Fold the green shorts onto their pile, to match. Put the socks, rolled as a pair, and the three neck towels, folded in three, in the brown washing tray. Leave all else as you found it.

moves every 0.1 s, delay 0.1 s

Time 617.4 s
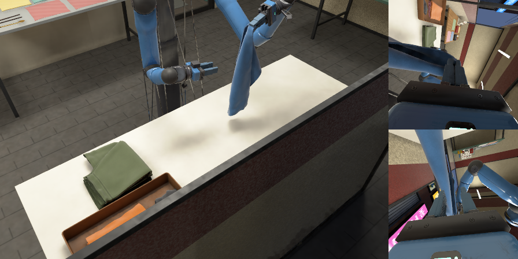C544 R525718579589510545455500589036e444748619 L563669583426529440477404482006e576721645

hold
hold
hold
hold
hold
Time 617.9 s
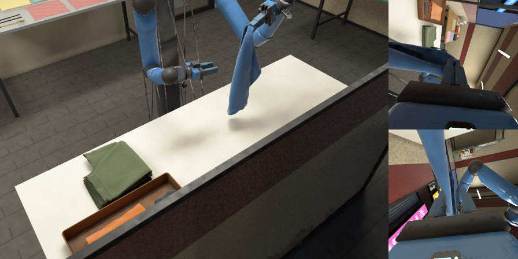C544 R525718579589510545455500589036e444748619 L563669583426529440477404482006e576721645

hold
hold
hold
hold
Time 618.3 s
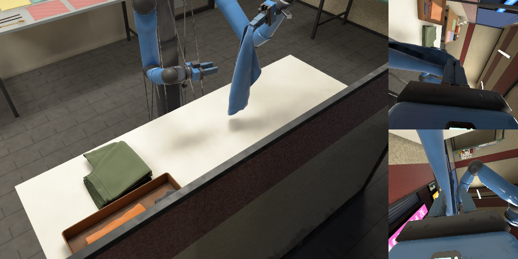C544 R525718579589510545455500589036e444748619 L563669583426529440477404482006e576721645

hold
hold
hold
hold
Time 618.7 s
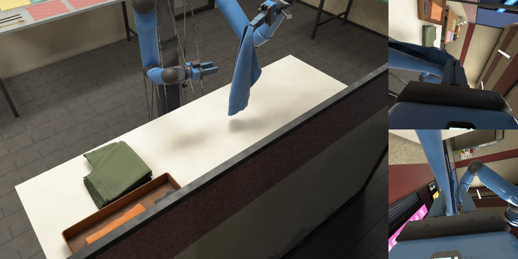C544 R525718579589510545455500589036e444748619 L563669583426529440477404482006e576721645

hold
hold
hold
hold
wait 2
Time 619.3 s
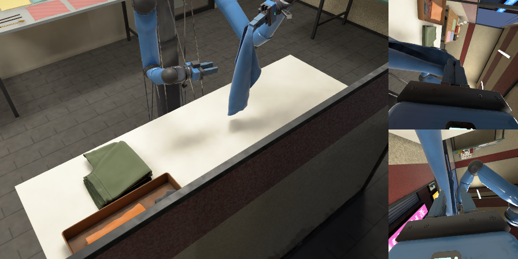C544 R525718579589510545455500589036e444748619 L563669583426529440477404482006e576721645

hold
hold
hold
hold
R505499504501500500500
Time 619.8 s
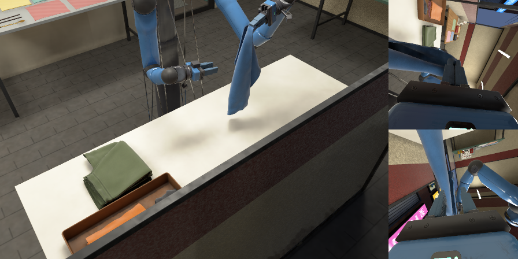C544 R525718579589510545455500589036e444748619 L563669583426529440477404482006e576721645

R511499508
R516499511502501501500
R519499513503501501500
R521498514
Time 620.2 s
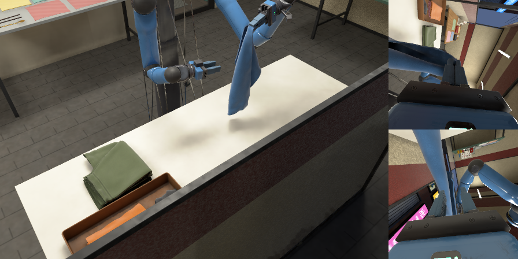C544 R529718582589510545455498589036e444748620 L563669583426529440477404482006e576721645

R521498515502501501497
R521498514503501501497
R519499513503501501500
R516499511
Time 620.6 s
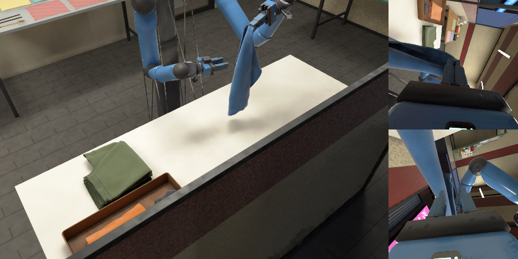C544 R538717589589509544456494590036e444748620 L563669583426529440477404482006e576721645

R512499509502500500500
R507499505
hold
hold
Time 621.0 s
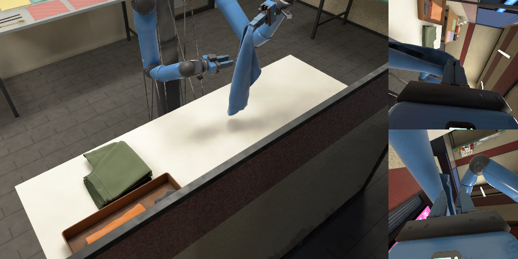C544 R544717592589509544457491590033e445748620 L563669583426529440477404482006e576721645

hold
hold
hold
hold
hold
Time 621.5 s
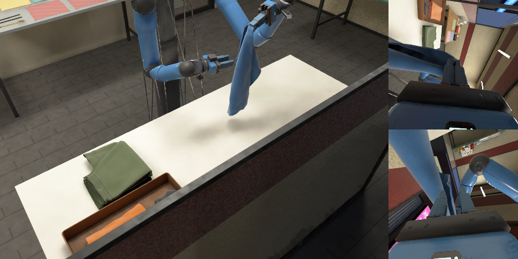C544 R544717592589509544457491590033e445748620 L563669583426529440477404482006e576721645

R500500501
hold
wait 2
R502500502
R505501504
